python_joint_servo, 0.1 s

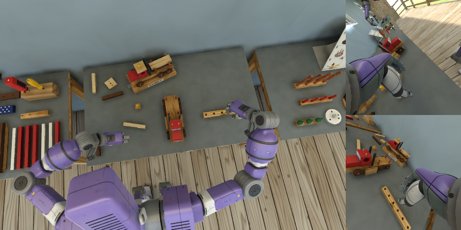R joints 52 78 7 80 95 -90 -36, 445 -520 238, 0 0 -100, 88 48 0, 15, tips 15 32 125, 24 62 126, 6 61 125, -10 41 66. L joints 103 55 -81 121 93 -56 -30, 419 75 114, 13 -1 -99, 0 100 -1, 61, tips 15 -9 124, 24 -85 125, 7 -85 125, -10 -40 66. Torso joints 428. Base. Camera 248 -195 1181, 24 -3 -97, -15 -99 0
right.servo_j([0.911, 1.356, 0.119, 1.392, 1.653, -1.578, -0.620])
right.gripper.move(0.015)
right.move_thumb(0.015, 0.032, 0.125)
right.move_index(0.024, 0.062, 0.126)
right.move_middle(0.006, 0.061, 0.125)
right.move_ring(-0.010, 0.041, 0.066)
left.servo_j([1.795, 0.957, -1.407, 2.118, 1.630, -0.978, -0.522])
left.gripper.move(0.061)
left.move_thumb(0.015, -0.009, 0.124)
left.move_index(0.024, -0.085, 0.125)
left.move_middle(0.007, -0.085, 0.125)
left.move_ring(-0.010, -0.040, 0.066)
torso.move(0.428)
base.move(0.000, 0.000, 0.000)

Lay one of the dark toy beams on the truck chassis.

right.servo_j([0.912, 1.357, 0.117, 1.392, 1.652, -1.579, -0.620])
right.gripper.move(0.016)
right.move_middle(0.006, 0.062, 0.125)
left.servo_j([1.758, 1.078, -1.413, 2.053, 1.767, -0.995, -0.741])
left.gripper.move(0.062)
left.move_thumb(0.015, -0.008, 0.124)
